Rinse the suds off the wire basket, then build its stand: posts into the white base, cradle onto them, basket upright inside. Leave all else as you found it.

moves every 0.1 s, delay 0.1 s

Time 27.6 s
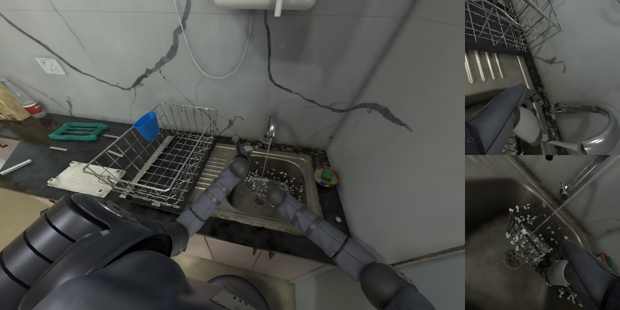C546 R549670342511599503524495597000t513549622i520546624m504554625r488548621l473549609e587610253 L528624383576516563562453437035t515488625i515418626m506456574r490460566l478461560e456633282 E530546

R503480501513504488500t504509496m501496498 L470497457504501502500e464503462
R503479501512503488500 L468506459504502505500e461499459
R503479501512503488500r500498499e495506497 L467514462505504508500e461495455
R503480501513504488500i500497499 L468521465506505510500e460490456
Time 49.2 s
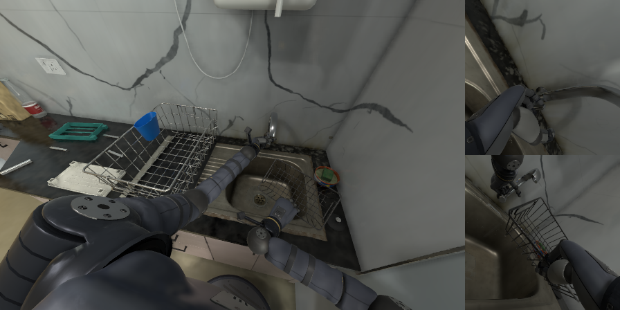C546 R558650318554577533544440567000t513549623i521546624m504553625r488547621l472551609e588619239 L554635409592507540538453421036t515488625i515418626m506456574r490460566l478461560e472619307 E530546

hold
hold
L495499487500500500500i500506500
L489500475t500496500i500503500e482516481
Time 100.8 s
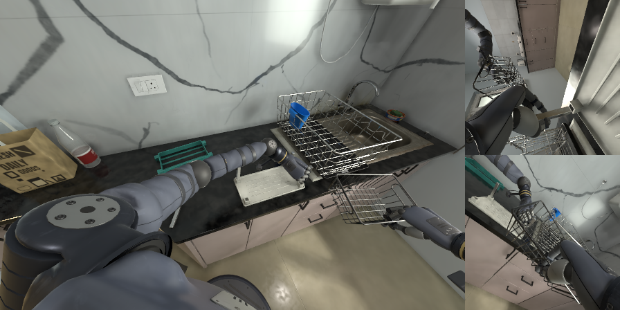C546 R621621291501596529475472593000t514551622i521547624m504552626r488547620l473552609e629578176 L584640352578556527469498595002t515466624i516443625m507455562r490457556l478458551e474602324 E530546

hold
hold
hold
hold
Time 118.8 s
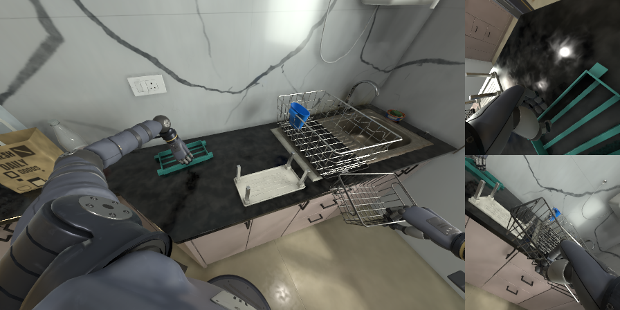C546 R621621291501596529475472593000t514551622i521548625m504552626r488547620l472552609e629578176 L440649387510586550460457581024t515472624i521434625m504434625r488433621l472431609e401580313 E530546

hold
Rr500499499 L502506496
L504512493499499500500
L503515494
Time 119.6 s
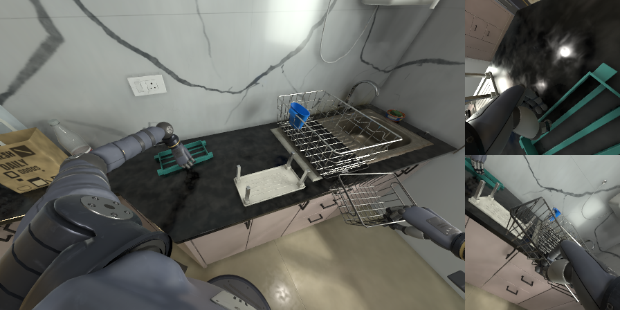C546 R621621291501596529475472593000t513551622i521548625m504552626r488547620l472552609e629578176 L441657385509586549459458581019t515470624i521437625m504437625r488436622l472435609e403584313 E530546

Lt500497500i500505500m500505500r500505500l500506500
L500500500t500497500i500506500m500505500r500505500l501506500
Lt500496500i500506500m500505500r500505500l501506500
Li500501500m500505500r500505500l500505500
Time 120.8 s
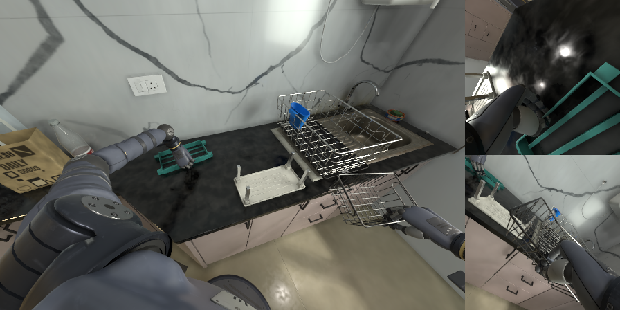C546 R621621291501596529475472593000t513551622i521548625m503552625r488547620l472552609e629578176 L442658385510586549459458581003t516464624i521445626m504447625r488451622l472450610e403584313 E530546

L504453498r500501500
L517457495499501499500
L533466491498503498500e503493506
L544476488497504497500e509501509
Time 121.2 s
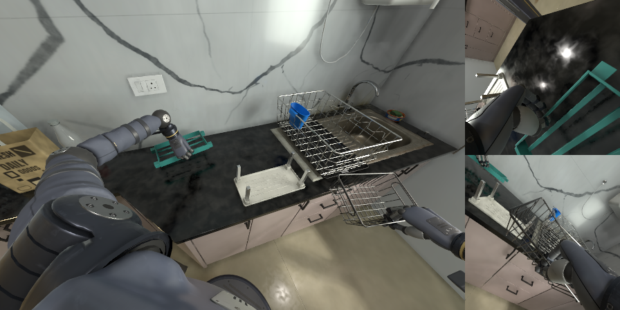C546 R621621291501596529475472593000t513551622i521548625m503552625r488547620l472552609e629578176 L445640384510587549459459582002t516464624i521446626m504447625r487452622l472450610e399577313 E530546

L549484486497504497500
L550488485497504497500
Rl500501500 L550487485498504497500
L550487484498504498500
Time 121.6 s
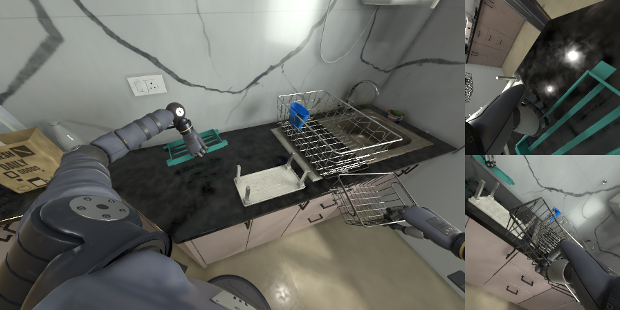C546 R621621291501596529475472593000t513551622i521548625m503552625r488547620l472552609e629578176 L466631378517588544463464586002t516464624i521446626m504447625r487452622l472450610e405580317 E530546

L550487483498505499500
L551488483499505499500
L551489482500504499500
L550490480500504500500
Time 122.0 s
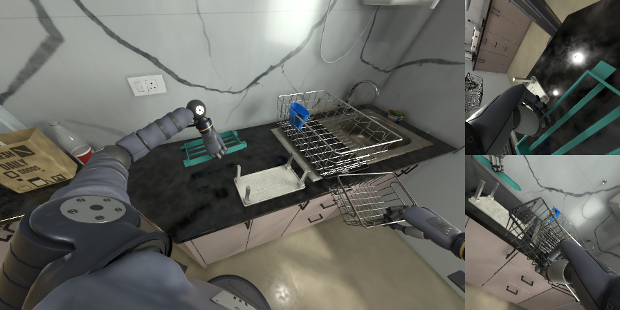C546 R621621291501596529475472593000t513551622i521548625m503552625r488547620l473553609e629578176 L489626371522589540468467589002t516464624i521446626m504447625r487452622l472450610e416585323 E530546

L549490480501504500500
Rr500499499 L549492479501504501500
L550493477501503501500
L549494476502503501500
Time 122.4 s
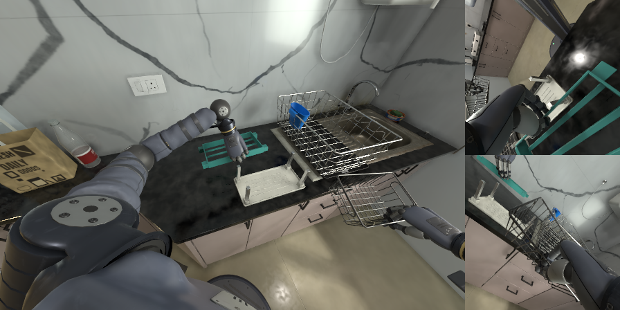C546 R621621291501596529475472593000t513551622i521548625m503552625r488547620l473553609e629578176 L511622362523589539474467591002t516464624i521446626m504447625r487452622l472450610e431589329 E530546

L548495475503503501500
Rr501499500 L548497474503502502500
L548498473503501502500
L547498472503501501500t498491497r500501499
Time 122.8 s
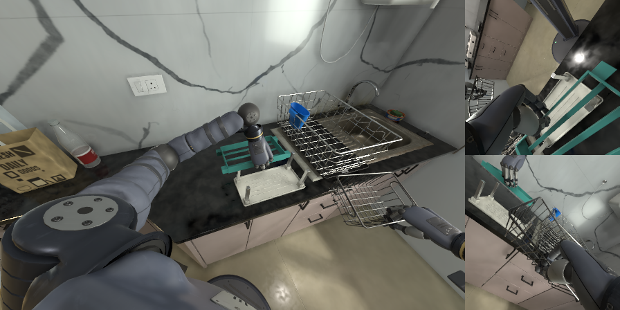C546 R621621291501596529475472593000t513551622i521548625m503552625r488548620l473553609e629578176 L533620351523588541478463590002t516464624i521446626m504447625r487452622l472450610e450592332 E530546

L543500473504501501500
Rr500498499 L533506479
L521511486502500500500
L509508493
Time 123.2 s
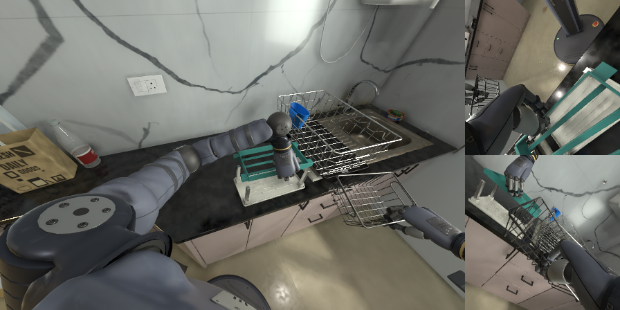C546 R621621291501596529475472593000t513551622i521548625m503552625r488548620l473553609e628578176 L551621340521587545480459589002t515464624i521446626m504447625r487452622l472450610e466593331 E530546

hold
Ri499494498
hold
hold
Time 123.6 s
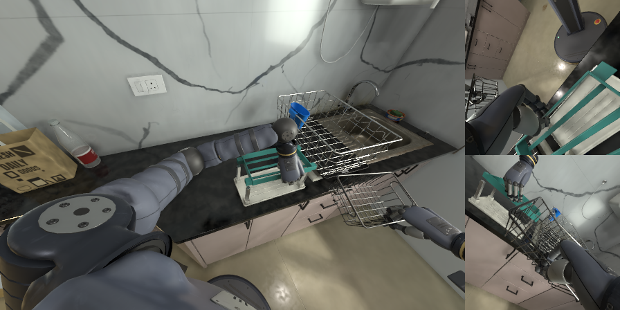C546 R621621291501596529475472593000t513551622i521548625m503552625r488548620l473553609e629578176 L554623338521586546480458588002t515464624i521446626m504447625r487452621l472450610e468594330 E530546

L500501499501500501500
L500503499501498501500
L500504499501497501500
L500505499501497502500
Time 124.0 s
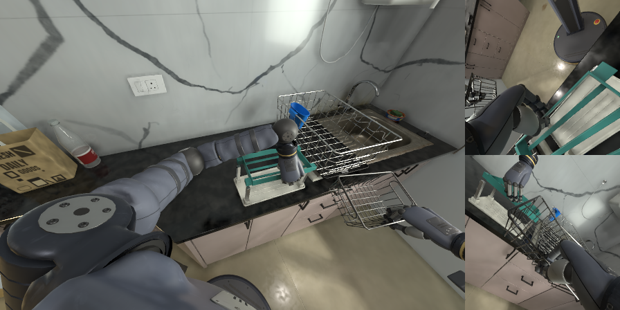C546 R621621291501596529475472593000t514551623i521548625m503552625r488548620l473553609e629578176 L554624338520586547479457588002t515464624i521446626m504447625r487452621l472450610e469594330 E530546

L500504499501497502500
L500503499501498501500
L500503499501499501500
L500503499501499501500
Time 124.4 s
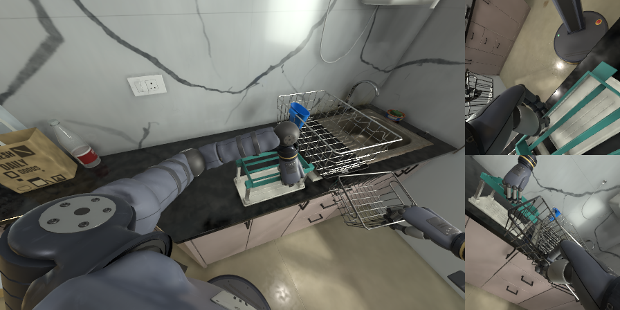C546 R621621291501596529475472593000t514551623i521548625m503552625r488548620l473553609e629578176 L554626338516586548476456587002t515464624i521446626m504447625r487452621l472450610e469595330 E530546

hold
hold
L499500500
hold
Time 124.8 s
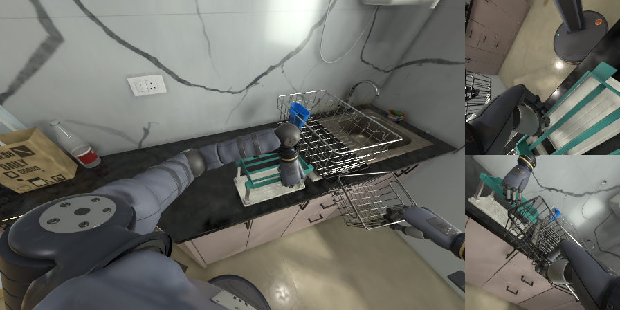C546 R621621291501596529475472593000t514551623i521548625m503552625r488548620l473553609e629578176 L554627338515586549476455586002t515464624i521446626m504447625r487452621l472450610e470595329 E530546

hold
hold
L500500500500500500500
L501500500
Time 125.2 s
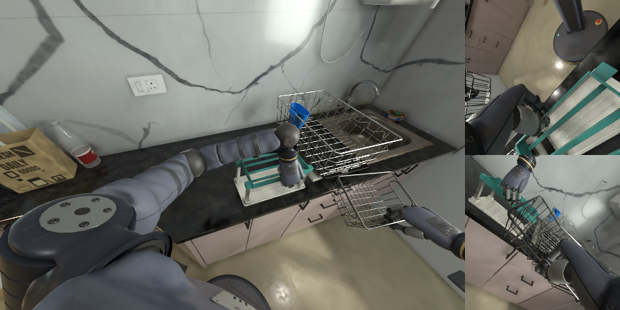C546 R621621291501596529475472593000t514551623i521548625m503552625r488548620l473553609e629578176 L554627338515586549476455586002t515464624i521446626m504447625r487452621l472450610e469595329 E530546

L501501499499499499500
L500503499
L499505500
L499505500
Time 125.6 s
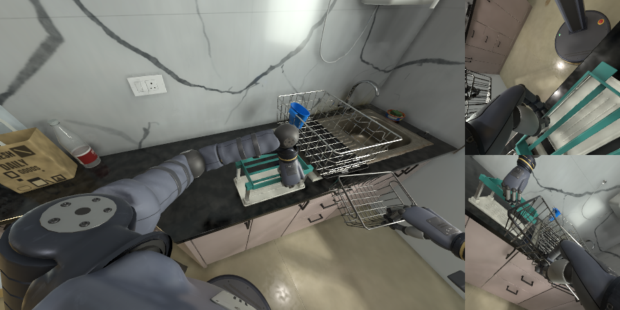C546 R621621291501596529475472593000t514551623i521548625m503552625r488548620l473553609e629578176 L554628338515587548475457587002t515464624i521446626m504447625r487452621l472450610e469596329 E530546

L499505500
L500505500
L500506500
L500506499
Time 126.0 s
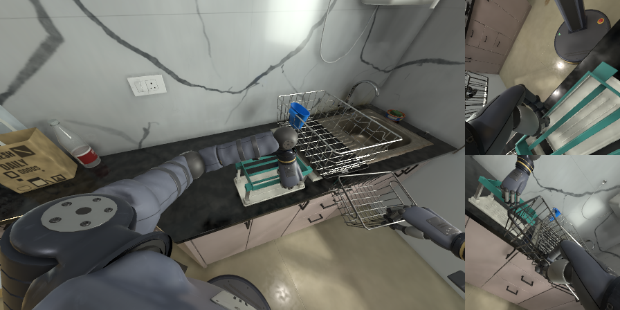C546 R621621291501596529475472593000t514551623i521548625m503552625r488548620l473553609e629578176 L554631338515586548475457587002t515464624i521446626m504447625r487452621l472450610e469597328 E530546

L499505499
L499503499t499492498i500508497r500500501
hold
hold
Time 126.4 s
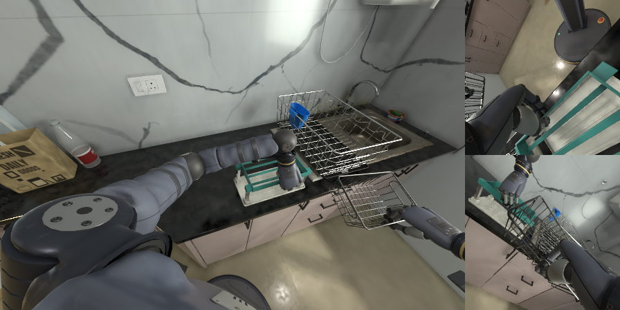C546 R621621291501596529475472593000t514551623i521548625m503552625r488548620l473553609e629578176 L554633338516586548475457587002t515464624i521446626m504448625r487452622l472450610e469597328 E530546

Lt500491497i499506498
L500501501t500496499i499503499
L500502501t500501500i500499500m500499500
Lt500502500i500498500m500498500r500498500l500498500
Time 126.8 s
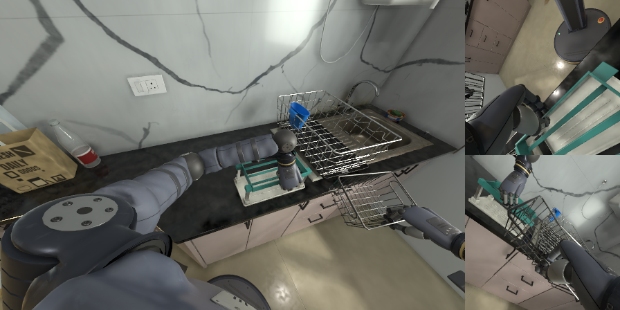C546 R621621291501596529475472593000t514551623i521548625m503552625r488548620l473553609e629578176 L554633338516586548475457587002t515464624i521446626m504448625r487452622l472450610e469597328 E530546

L500499500t500502500i501497500m500496500r500496500l500496500
L500487500t500503500i500496500m500496500r500495500l500495500
R498498501 L499474498499500499500t500508500i500489500m500489500r500490500l500488500
R487494505501497500500 L493465491493496496500t500506500m500490501r500486500l500488500
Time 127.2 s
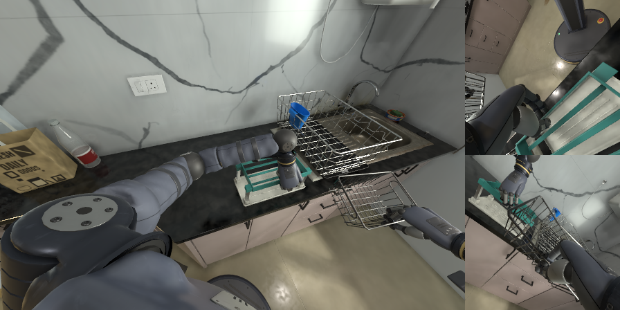C546 R621621291501596529475472593000t514551623i521548625m503552625r488548620l473553609e629578176 L554631338515586548475456586009t515467625i521443626m504444625r487448622l472446610e469597328 E530546

R474489510501494500500 L485461484487492493500t500503500r500490499
R462486515501492500500 L473462484485489490500m500497500r500492499l500493500
R455484520501490500500 L462466489485487487500
R453484523501491499500m501496498 L454470497488487487500
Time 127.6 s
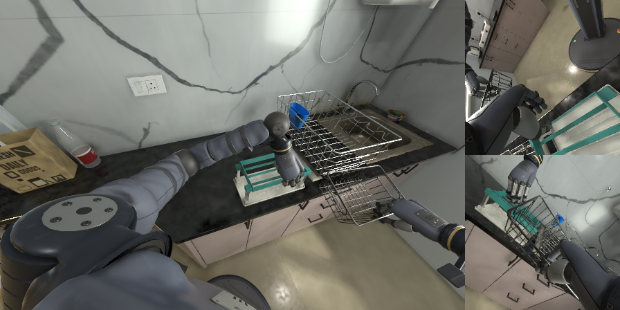C546 R611617295498595530468471590000t513551623i521548625m503552625r488548620l473553609e628582181 L548615332520591536462474589024t515473625i521434626m504434625r487435621l472434610e461596330 E530546

R453485524501492498500 L451473504492489488500
R454489526500494496500 L451477509495490489500
R455491529499496495500 L451479512497491490500
R455494532498498494500 L450481515499492490500
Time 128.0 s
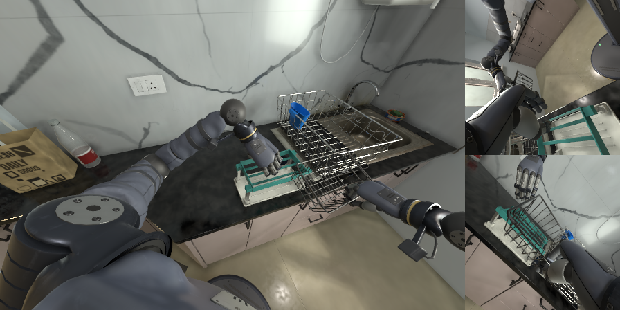C546 R591611306498596529456473586000t514551623i521548625m504552625r488548620l473553609e628591199 L528603333532590528444494582024t515473625i521434626m504434625r487433621l472431610e437597326 E530546

R456497534497500493500 L450482517499492491500
R457500536496502492500 L451483517499492492500
R459502538495504491500 L454483516500492493500
R461504538494506490500 L462486513501494494500
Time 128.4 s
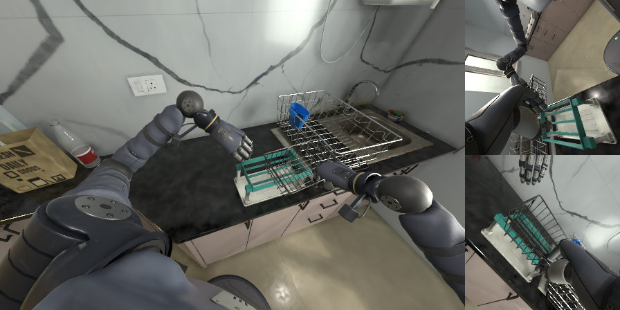C546 R574610319507597525453481586000t514551623i521548625m504552625r488548620l473553609e620597227 L509595339541586531435504576024t515473625i521434626m504434625r487433621l472431610e412592316 E530546

R464506535495507491500 L471490510501495495500
R473510527496506493500 L484495507
R483513517498504495500 L495498502
R493509507
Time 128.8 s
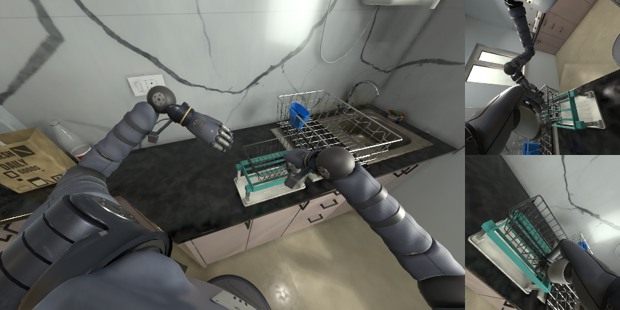C546 R557613335523596514460497592000t514551623i521548625m504552625r488548620l473553609e606596251 L493590344545582535429509570024t515473625i521434626m504434625r487433621l472431610e401589307 E530546

R499503501500500500500l499500500
hold
hold
hold
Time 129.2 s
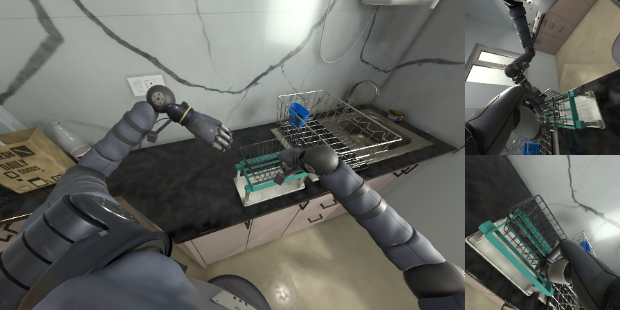C546 R555616338526596512461499592000t514551623i521548625m504552625r487548620l472554609e602596254 L493589345545582535429509570024t515473625i521434626m504434625r487433621l472431610e401589308 E530546

hold
hold
hold
hold
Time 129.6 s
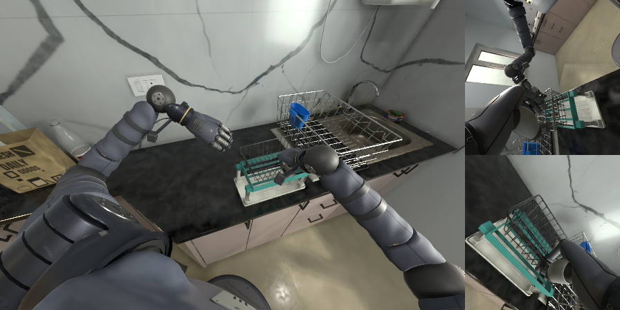C546 R555616338526596512461499592000t514551623i521548625m504552625r487548620l472554609e603596253 L493589345545582535429509570024t515473625i521434626m504434625r487433621l472431610e401589308 E530546

L501499499
hold
hold
L500500500
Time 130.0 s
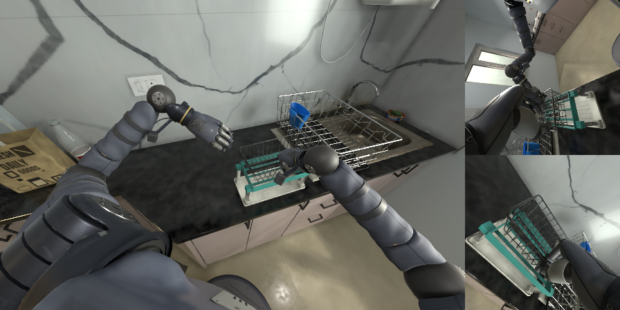C546 R555616338526596512461499592000t514551623i521548625m504552625r487548620l472554609e603596253 L493589344545582535429509570024t515473625i521434626m504434625r487433621l472431610e401589308 E530546

hold
R500502500501501500500
R501505501501503500500
R501510501501503500500
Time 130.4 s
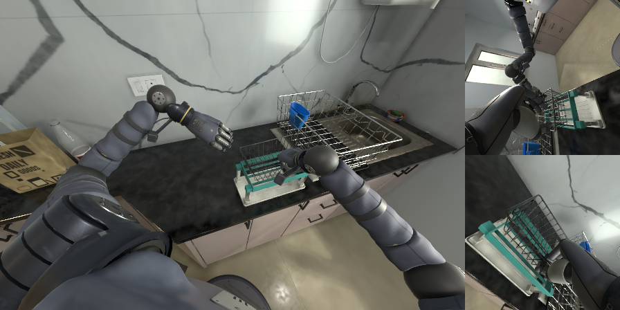C546 R555616338526596513462498592000t513551623i521548625m504552625r487548620l472554609e603597253 L493589345545582535429509570024t515473625i521434626m504434625r487433621l472431610e401589308 E530546

R500513500
R500515500
R500514500
R500512499
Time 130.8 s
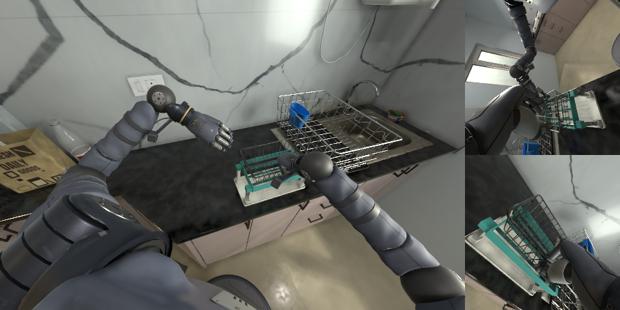C546 R555622338526596512464498593000t513551623i521548625m504552625r487548620l472554609e602599252 L493589345545582535429509570024t515473625i521434626m504434625r487433621l472431610e401589308 E530546

R500509499
R500506500
R500502500
hold
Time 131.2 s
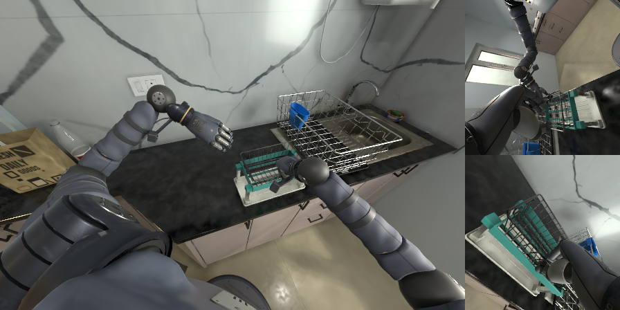C546 R555626338526596512464498593000t513551623i521548625m504552625r487548620l472554609e601601250 L493589345545582535429509570024t515473625i521434626m504434625r487433621l472431610e401589308 E530546

hold
hold
R500502500t502506498i500497499m500497499r500499500
Rt501500500i499500500m500499500r500499500
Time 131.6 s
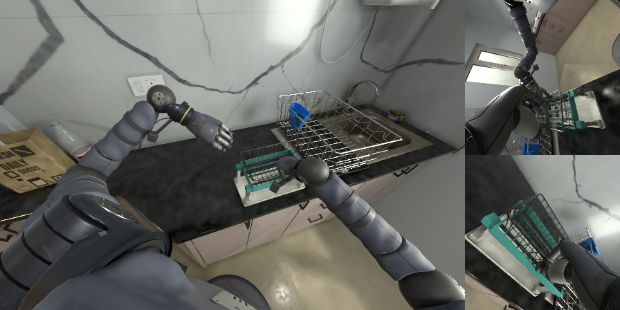C546 R555626338526596513464498593000t512551622i521548625m504552625r487548620l472554609e601601250 L493589345545582535429509570024t515473625i521434626m504434625r487433621l472431610e401589308 E530546

Rt500498500i500502501m500501500r500502500l500502500
Rt501496500i500503500m500503499r500503500
Rt501495501i500504501m500504500r500505500l500505500
Rt501489501i500512501m500508500r500508501l500507500
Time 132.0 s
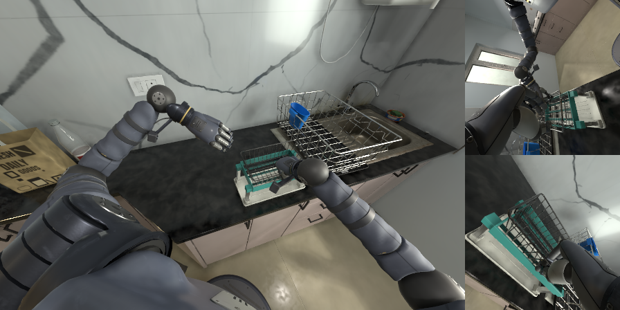C546 R555627338526596513464497593000t512551622i521549625m503553625r487550621l472555609e601601250 L493589345545582535429509570024t515473625i521434626m504434625r487433621l472431610e401589308 E530546

Rt502478503i500522500m499516501r499519501l500514500
Rt502471503i500531498m500519501r500524500l500519501
Rt502476502i500528497m500514500r501520499l500514500
R500498501t502487500i498527497m502509500r502516498l500508500
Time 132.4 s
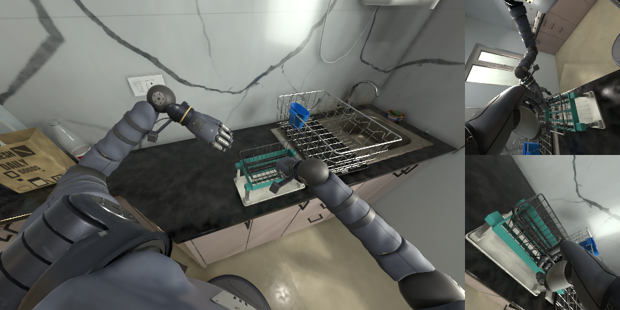C546 R555627338526596512464498593018t513532624i521562623m503568625r486569622l472570609e601602250 L493589345545582535429509570024t515473625i521434626m504434625r487433621l472431610e401589308 E530546

R501489499i499506501m501503500r501504500
R501478496i500495503r500497501
R502472492t500499500i501490503r500494501e508487504
R505471486502500500500
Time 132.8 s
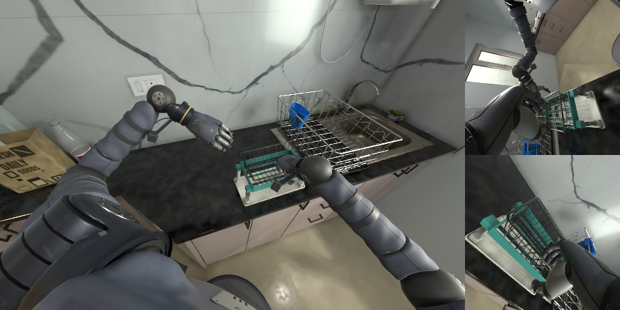C546 R555622337526596513464497593045t515519624i520582624m504576625r488580621l472578609e602600251 L493589344545582535429509570024t515473625i521434626m504434625r487433621l472431610e401589308 E530546

R510474472507500502500
R514479458511500504500
R517482450513501505500
R517484450513500505500
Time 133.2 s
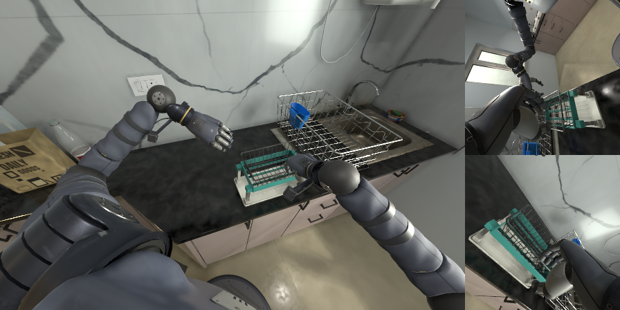C546 R559611326523595522464487592042t515519624i521576625m504576625r488576621l472578609e611599241 L493590344545582535429509570024t515473625i521434626m504434625r487433621l472431610e401589307 E530546

R513487458511500503500
R509491468508500502500
R505495483504500502500
hold
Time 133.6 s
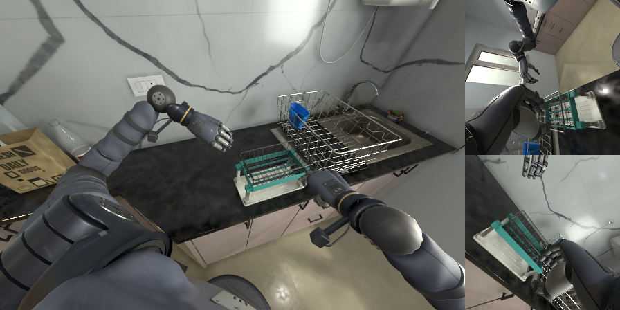C546 R565604308518591538466469589042t515518624i521575625m504576625r488576621l472578609e619601220 L493589345545582535429509570024t515473625i521434626m504434625r487433621l472431610e401589308 E530546

hold
hold
hold
hold
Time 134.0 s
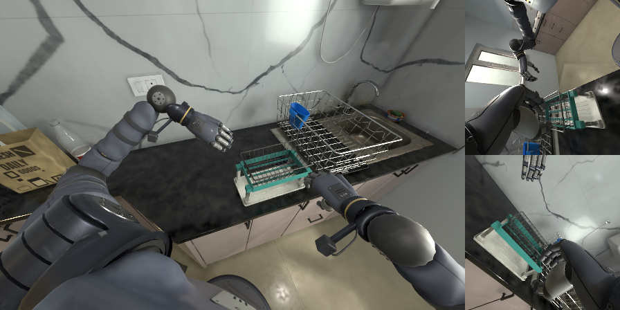C546 R565604307517590539466468589042t515518624i521575625m504576625r488576621l472578609e620601218 L493589345545582535429509570024t515473625i521434626m504434625r487433621l472431610e401589308 E530546

hold
hold
hold
hold
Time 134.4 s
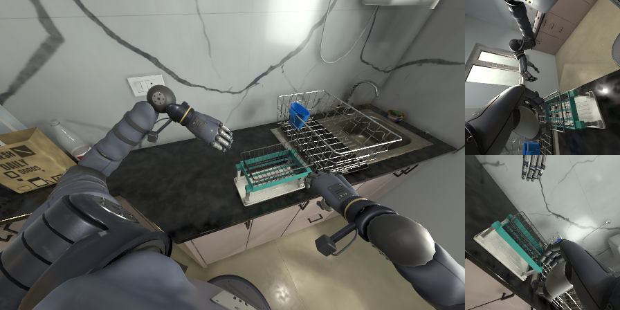C546 R565604307518590539466468589042t515518624i521575625m504576625r488576621l472578609e620601218 L493589345545582535429509570024t515473625i521434626m504434625r487433621l472431610e401589308 E530546

hold
hold
hold
hold
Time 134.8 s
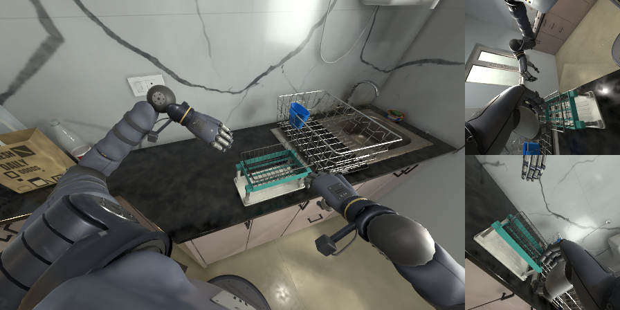C546 R565604307518590539466469589042t515518624i521575625m504576625r488576621l472578609e620601218 L493589345545582535429509570024t515473625i521434626m504434625r487433621l472431610e401589308 E530546

hold
hold
hold
hold
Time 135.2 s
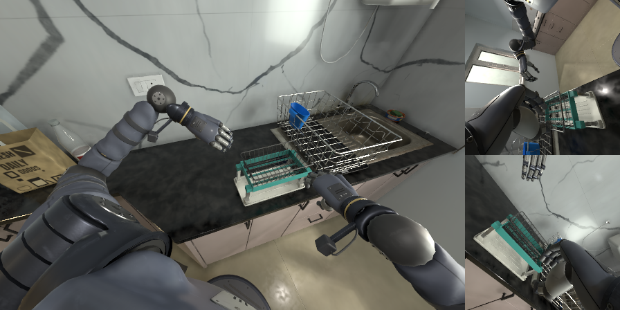C546 R565604307518590539466468589042t515518624i521575625m504576625r488576621l472578609e620601218 L493589345545582535429509570024t515473625i521434626m504434625r487433621l472431610e401589308 E530546

done
